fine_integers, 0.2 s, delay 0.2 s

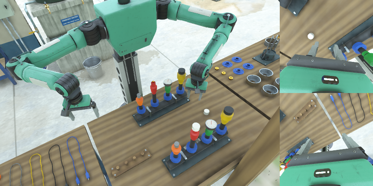R 490 -462 322, 1 1 -100, -41 -91 -1, 108. L 568 141 154, 0 -1 -100, -78 -63 1, 53. Base. Camera 1093 -414 983, -64 26 -72, 48 87 -11
49024,-46179,32198,-30617,6648,-65,10807,56836,14106,15387,28263,-13499,-14,5339,0,0,0

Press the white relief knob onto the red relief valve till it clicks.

49046,-46193,32174,-30621,6648,-65,10806,61443,20518,7780,28718,-12655,-1,5339,5,-2,-1
